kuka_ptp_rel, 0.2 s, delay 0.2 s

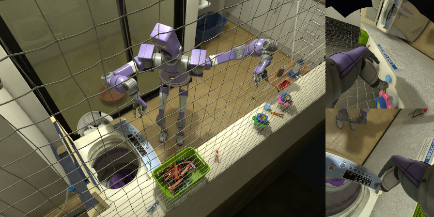R joints 106 49 -54 112 88 -90 -75, 517 -152 1082, 68 -12 -73, -39 77 -50, 11, tips 15 28 124, 15 65 126, 6 43 74, -10 40 66. L joints 100 117 -32 84 120 -93 -77, 259 595 1258, 38 41 -83, -67 74 6, 46, tips 15 -5 124, 15 -89 126, 6 -44 74, -10 -40 66. Torso joints 412. Base. Camera 1359 199 2300, -60 -13 -79, -18 98 -2

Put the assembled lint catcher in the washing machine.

R: GRIP(11.2)
L: PTP_REL {A1 -9.21, A2 -2.38, A3 6.30, A4 -7.61, A5 -3.95, A6 4.52, A7 0.64}
L: GRIP(45.7)
